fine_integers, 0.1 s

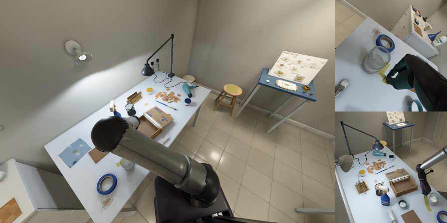R 366 344 98, 0 0 -100, -54 84 0, 0, tips 15 41 125, 16 54 126, 6 45 63, -10 43 56, -22 42 51. Base. Camera 18 140 848, 64 -14 -76, -21 -98 0
36602,34411,9760,8828,-30139,-11,0,1514,4105,12475,1618,5385,12622,638,4494,6264,-972,4304,5587,-2183,4154,5114,0,0,0

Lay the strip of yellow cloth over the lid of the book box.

36582,34405,9763,8828,-30135,-19,0,1619,5139,12124,1837,4053,12145,639,4471,6272,-982,4328,5568,-2147,4155,5115,-1,2,-3
